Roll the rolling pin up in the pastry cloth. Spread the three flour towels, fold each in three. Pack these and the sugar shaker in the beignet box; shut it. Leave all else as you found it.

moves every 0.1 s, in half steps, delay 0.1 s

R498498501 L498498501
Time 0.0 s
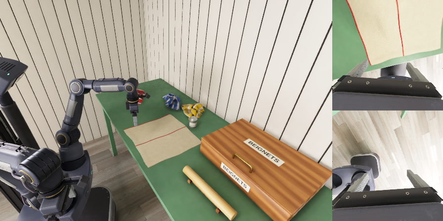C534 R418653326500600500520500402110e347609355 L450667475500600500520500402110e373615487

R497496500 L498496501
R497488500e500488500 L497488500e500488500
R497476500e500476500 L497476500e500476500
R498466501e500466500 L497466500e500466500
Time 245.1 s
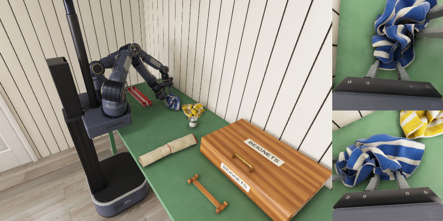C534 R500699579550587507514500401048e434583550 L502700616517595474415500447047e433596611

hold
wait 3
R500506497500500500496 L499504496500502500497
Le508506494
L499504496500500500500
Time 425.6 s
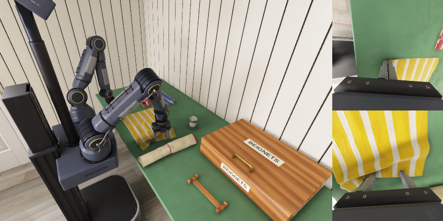C534 R490701468500600500594500534070e479580422 L413698530529594518580466550002e391566533

R507502485500490500500
R507502485500492500500
R505502486499490498500
R508502487499490498500
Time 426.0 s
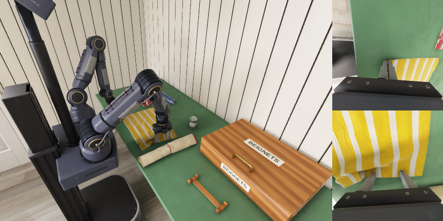C534 R491701466500600501591500541070e480580419 L413698530529594518580466550002e391566533

R507502485498490501500
R507502485500490500500
R507502485500490500500
R507502485500492500500
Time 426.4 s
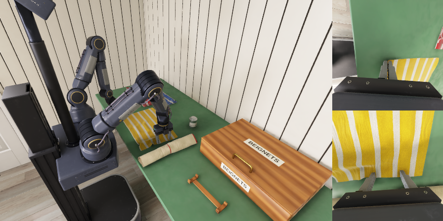C534 R493701463500600500588500547070e480580417 L413698530529594518580466550002e391566533

R506502488500492500500
R503502490
R501500494
R499488496
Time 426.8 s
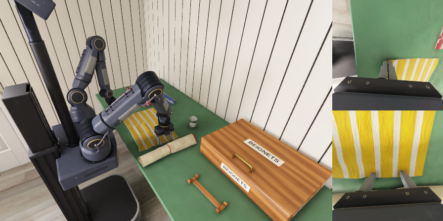C534 R494701462500600501586500551070e481580415 L413698530529594518580466550002e391566533

R498474497
R497466500
R497466500
R499466498
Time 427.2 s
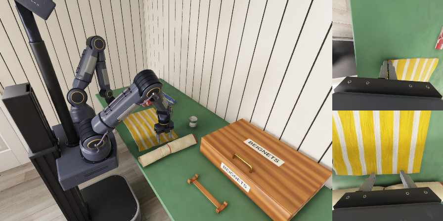C534 R494695461500600500586500551070e479578413 L413698530529594518580466550002e391566533

R499468498
R499478498
hold
hold
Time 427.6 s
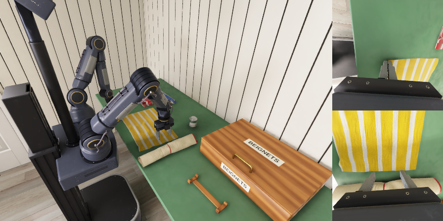C534 R494690461500600500586500551070e477575410 L413698530529594518580466550002e391566533

hold
hold
R490494497500510500494 L497500500500500500510
R482492496500522500500 L497500500500500500513
R478490494500528500500
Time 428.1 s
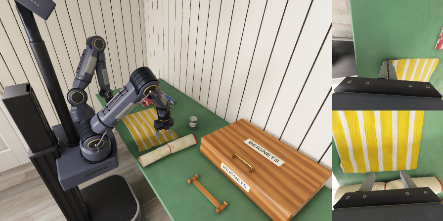C534 R492689461500600500590500544069e475573410 L413698530529594518580466550002e391566533

R478490494500528500500 L498498497500500500521
R478490494500528500494
R480490492500528500500 L497500500500500500516
R478490494500528500494 L497500500
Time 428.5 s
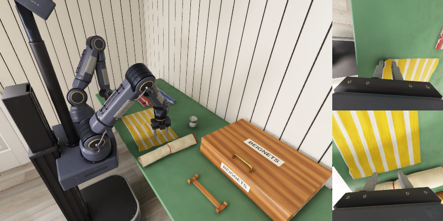C534 R488688460500600500596500527058e473571410 L413698529529594518580466550029e391566532

R477490492500526500500
R473492490500524500496
R469492488500524500500
R467492485500524500500
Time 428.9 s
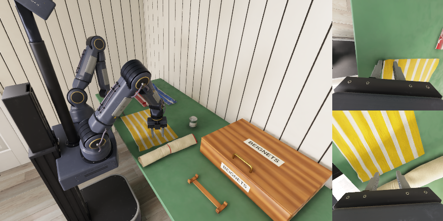C534 R483686458500600500600500508048e469567410 L413698529529594518580466550030e391566533

R467494485500524500500 L499498498
R466496487500526500500 L496488498
R469498488498528501500 L492478496
R469498488500530500500 L491476494
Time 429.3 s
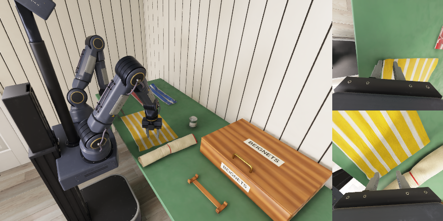C534 R476685455500600500599500488048e464564410 L413697529529594518580466550030e390565532

R470500489500530500500 L493476493
R467500489500532500500 L494474495
R470498489500530500500 L492476496503502500500
R477498492500524500500 L496484495502514503500
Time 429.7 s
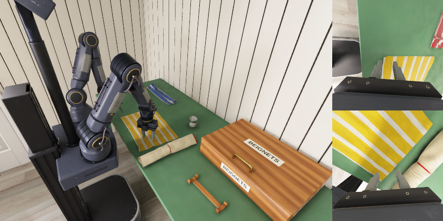C534 R469685453500600500593500463048e459561411 L411691528529594518580466549030e382559525

R486502495500516500500 L501494494502528506503
R490502497500514500500 L505498496501536509500
R490502497500514500500 L505498496501536509504
R489500495500516500500 L505496496503536508500
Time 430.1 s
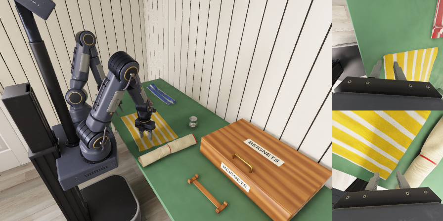C534 R467685452500600500588500453048e458560412 L412690528528595513590470531035e381558522

R489500495500514500500 L504496495503534508500
R489500495500514500500 L504496495501536509500
R490502497500514500500 L504498495501536509503
R490502497500514500500 L504498495503536508500
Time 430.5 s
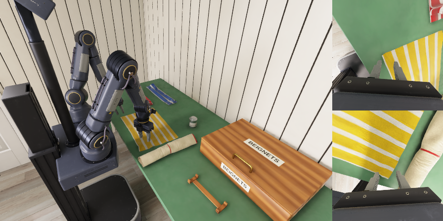C534 R465686452500600500582500442048e456559414 L413690527524597507597476502037e382556519

R489500495500516500500 L502498496503536508500
R489500495500516500500 L502496496501536509500
R490500497500514500500 L504496495501534509503
R489502495500514500500 L504498495503534508500
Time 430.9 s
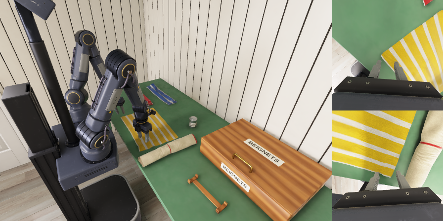C534 R463686451500600500575500434048e455559415 L414689526520598503596481479041e383556518

R489502495500514500500 L503498498503534508500
R489500495500514500500 L503496498501536509500
R490500497500516500500 L502496496501536509503
R490500497500516500500 L502496496503534508500
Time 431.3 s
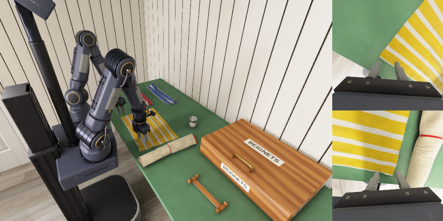C534 R461687450500600500568500427048e454558416 L415689526514599500588488454044e384556517

R489502495500514500500 L502498496503534508500
R489502495500514500500 L503498498501536509500
R489500495500514500500 L503496498501536509503
R490500497500514500500 L503496498503536508500
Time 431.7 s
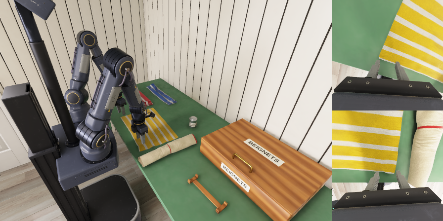C534 R459687450500600500559500419048e452558417 L415688525507600499573494432047e386556516

R490500497500514500500 L502496496503534508500
R489502495500516500500 L502496496501534509500
R491502494502514499500 L503496498502532506500
R493500497502508499500 L500498500501520504500
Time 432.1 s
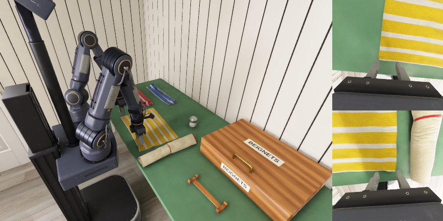C534 R457688449500600500548500413048e450557419 L416688525501600500550499413046e387557515

hold
L499500498
hold
hold
hold
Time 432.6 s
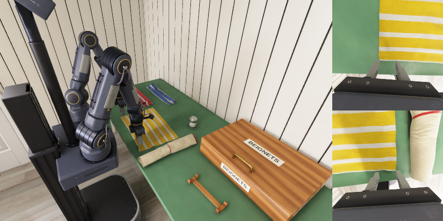C534 R457688449500600500548500412048e450557419 L416688525500600500548500412046e388557516

R499510498 L499510498
R497522500 L499522496
R497526500 L499526496
R497526500 L499524496
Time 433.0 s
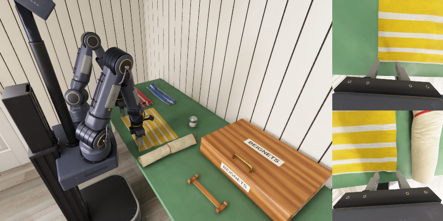C534 R457691449500600500548500412048e451558422 L417691524500600500548500412046e391558516

R497526500 L499526496
R497526500 L499526496
R498526501 L499526496
R498524501 L499524496
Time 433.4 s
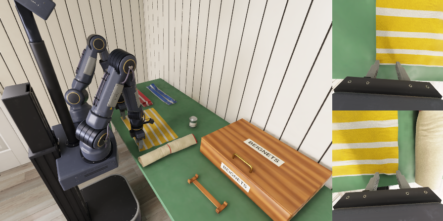C534 R456697449500600500548500412048e453561430 L417697524500600500548500412046e398562518

R497518500 L499518498
R497510500 L499510498
R499508498 L499506498
R499508498 L499506498
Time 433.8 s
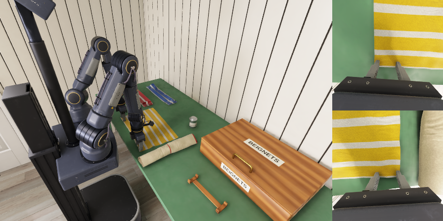C534 R456700450500600500548500412048e454564436 L417701523500600500548500412047e402565519

hold
R499504498500500500496 L499506498500500500497
hold
R498504501498500501494 L500506497500500500494
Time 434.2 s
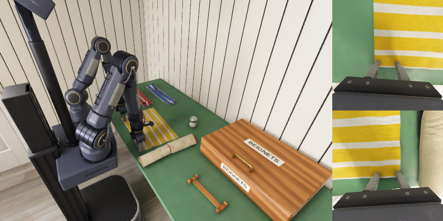C534 R456701450500600500548500412048e454565436 L417701523500600500548500412046e403565519

R497506502500500500496 L501506494
R498506504500500500494 L501506494500500500495
R497504502 L501506494
R497504502500500500496 L501506494500500500496
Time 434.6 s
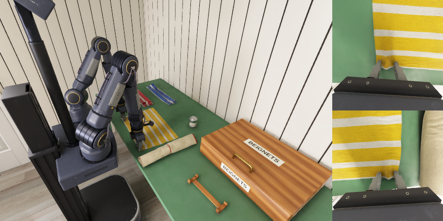C534 R456700450500600500548500412036e454565436 L417701523500600500548500412036e403565518

R497506502 L501506494
R498506504500500500496 L501506494500500500496
R498506504 L501506494
R497504502500500500496 L501506494500500500496
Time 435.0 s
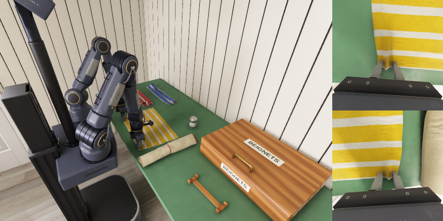C534 R455701451500600500548500412028e454565437 L417701522500600500548500412028e404565518

R497504502 L501506494
R498506504500500500496 L501506494500500500496
R498506504 L501506494
R498504504500500500495 L501506494500500500496
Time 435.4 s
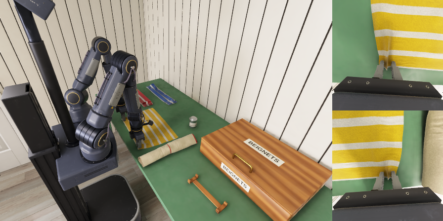C534 R455701452500600500548500412020e453565437 L418701521500600500548500412020e404565517

R499500498 L500500500
hold
hold
hold
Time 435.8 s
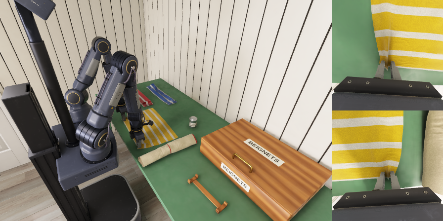C534 R455701452500600500548500412015e453565437 L418701521500600500548500412016e404565517

R499500498
hold
R498500501500500500495 L498500497500500500494
R497500502 L499500496
R496500505500500500495 L501500492
R496500508500500500504 L501500492500500500497
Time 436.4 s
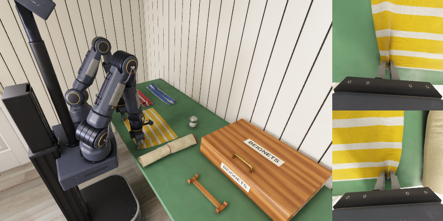C534 R455701452500600500548500412015e453565438 L418701520500600500548500412010e404565516

R496500508 L501500492
R496502508500500500504 L501500492500500500497
R495502506 L501500492
R495500504502500499504 L501500494
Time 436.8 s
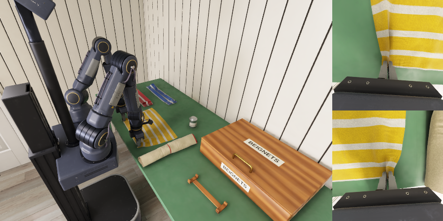C534 R454701454500600499548499412005e452565439 L419701519500600500548500412003e405565515

hold
R499502498500500500504
hold
hold
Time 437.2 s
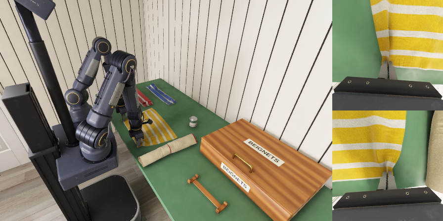C534 R454701454500600500548500412003e452565439 L419701519500600500548500412003e405565515

hold
R504490499 L502490503
R510478500 L505478506
R510472500 L506472508
R508472501 L509472509
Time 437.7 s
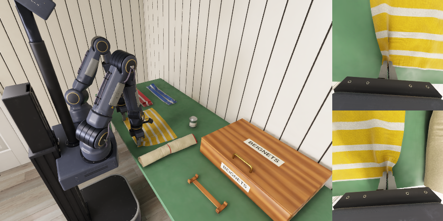C534 R455698455500600500548500412003e452564436 L419698520500600500548500412003e403563515

R510474503 L509474509
R512474503 L509474509
R516472506 L514472512
R521470509 L521470512
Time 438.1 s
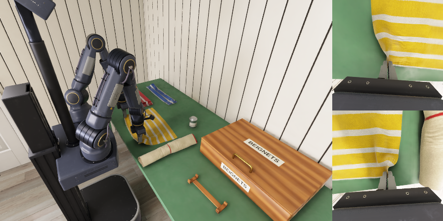C534 R458692455500600500548500412003e452560426 L422692522500600500548500412003e395559515

R522470514 L524468512
R524470512 L524468512
R524468512 L524470512
R524468512 L524470512
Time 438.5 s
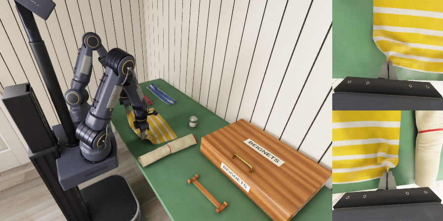C534 R463686458500600500548500412003e453559422 L427686525500600500548500412003e392558514

R524468512 L524468512
R524470512 L524470512
R525474514 L525474514
R525478514 L525478514
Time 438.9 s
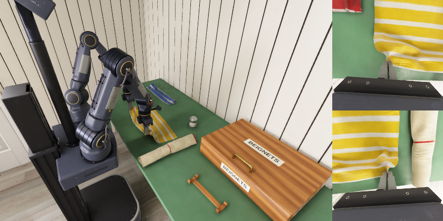C534 R469679461500600500548500412003e453558417 L433679528500600500548500412003e389557514

R525480514500500503500 L525480514501502502500
R527482513 L525480511
R527482513 L527480513498500501500
R524482512 L524482512
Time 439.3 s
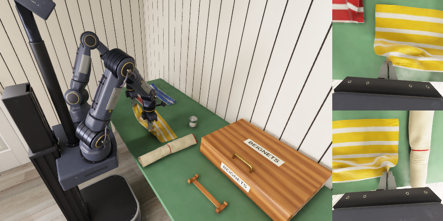C534 R474675464499600499548500412003e454558416 L438675531499600500547501412003e390557514

R513488508 L513490508
L504496502
R499498498
hold
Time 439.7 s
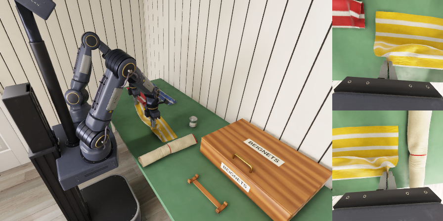C534 R477673466499600499548500412003e455559416 L441673533499600499547500412003e390558515

hold
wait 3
L499498498
hold
R504498502 L502498503
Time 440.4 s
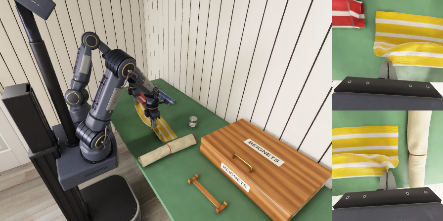C534 R477673466499600499548500412003e455559416 L441673532499600499547500412003e390558515

R512496503498500501500 L509496509501500502500
R518496504 L513496511500500503500
R517496503 L515496511
R515496504500500503500 L514496512
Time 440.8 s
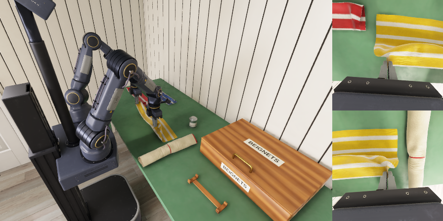C534 R481672467498600499547500412003e456559417 L444672534498600499547500412003e392558515

R516496506 L513496511498500501500
R520498508 L517496513
R523498511500500500500 L521498512
R523498511498500501500 L524498512500500503500
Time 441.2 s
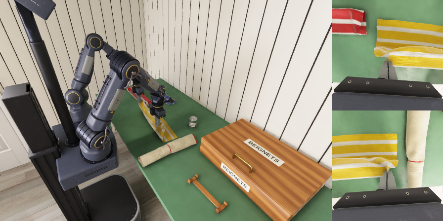C534 R485672468497600498548500412003e458561418 L447672537497600498547500412003e395560517

R524498512 L524498512
R524502512500500503500 L524502512500500503500
R521506512498500504500 L524506512500500503500
R524508512498500504500 L521508512498500504500
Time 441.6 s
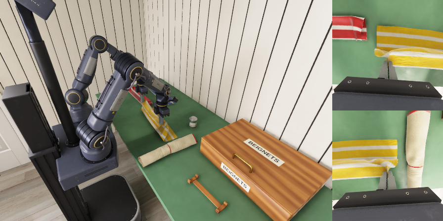C534 R490672471495600497547500412003e461563421 L453672540495600497547500412003e400563518

R524508512498500504500 L521508512
R523508511 L524508512500500503500
R521508512500500503500 L524508512498500504500
R524508512498500504500 L524508512498500504500
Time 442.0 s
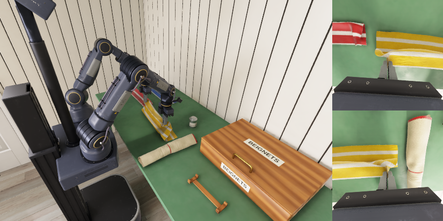C534 R495674474492600496548500412003e465567424 L458674543492600496547500412003e405567520

R524508512498500504500 L521508512498500504500
R524508512498500504500 L521506512498500504500
R521506512498500504500 L524506512498500504500
R521506512498500504500 L524508512
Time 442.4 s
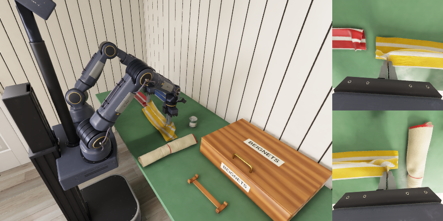C534 R501676477489599494547500412003e469572428 L463676546489599494547500412003e411572522

R524508512497500502500 L521508512498500504500
R524508512497500502500 L522508514498500504500
R523508511498500504500 L524508512498500504500
R515506507 L515504507
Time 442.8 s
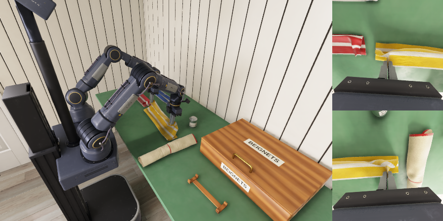C534 R506678480486599492547500412003e473578432 L469678549485599492547500412003e416578524

hold
L499498498
hold
R500498500
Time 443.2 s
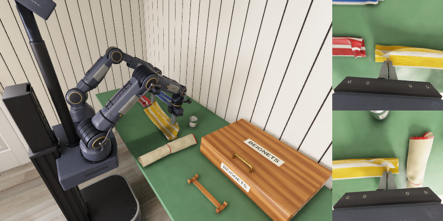C534 R508679481485599492548500412003e474580433 L470679550485599492547500412003e418581524

hold
hold
R499508498500500497500 L498508501502500499500
R500516500502500496500 L500518500502500496500
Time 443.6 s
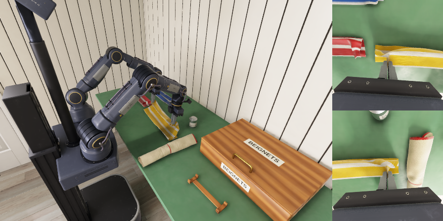C534 R508679481485599492547500412003e474580433 L471679550485599492547500412003e418581524

R500522500504500495500 L500522500504500495500
R500522500504500495500 L500520500503500493500
R500520500503500493500 L500520500503500493500
R497520500503500493500 L500520500504500495500
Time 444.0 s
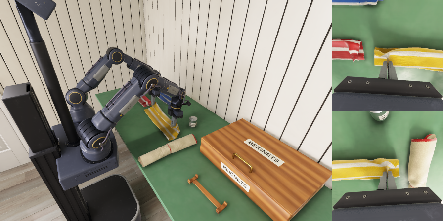C534 R508684481489599494547500412003e475580434 L471684550489599494547500412003e419581525

R493518497504500495500 L495518496504500495500
R491516494502500496500 L490516493504500495500
R490514493502500496500 L488512494502500496500
R487514492502500496500 L488514494502500496500
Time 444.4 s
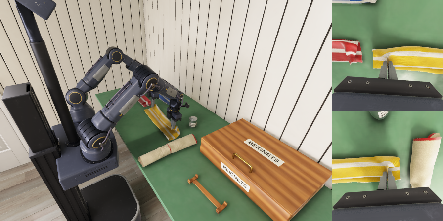C534 R507688481492600496548500412003e474580434 L470688549493600496547500412003e418581524

R487514492502500496500 L485516493502500496500
R487514492502500496500 L487514492502500496500
R487514492504500495500 L488514494502500496500
R488514494 L488514494504500495500
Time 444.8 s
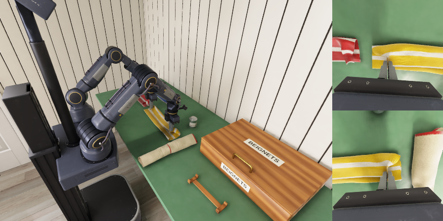C534 R505692479495600497547500412003e474579434 L467691548495600497547500412003e418580524

R488512494502500496500 L485512493
R485510493 L484508492
R484506492500500497500 L484506492500500497500
R486506491 L484508492
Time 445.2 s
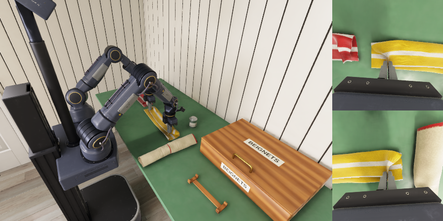C534 R502694478498600499547500412003e472578434 L464694546498600499547500412003e416578524

R486508491502500499500 L484508492502500499500
R484508492502500499500 L485508493502500499500
R484508492500500497500 L487506492
R484508492500500497500 L487506492500500497500
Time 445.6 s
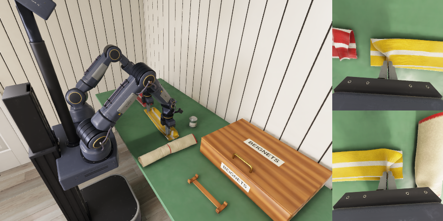C534 R499696476499600500547500412003e472577434 L462696545499600500547500412003e416578524

L491504494
L495500496502500499500
hold
hold
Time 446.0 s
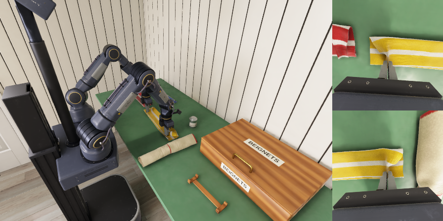C534 R498697475500600500547500412003e471577434 L460697544500600500547500412003e415577524

R496504498 L497504500
R495510496 L496510498
R495512496 L495512496
R495512496500500500510 L495510496500500500510
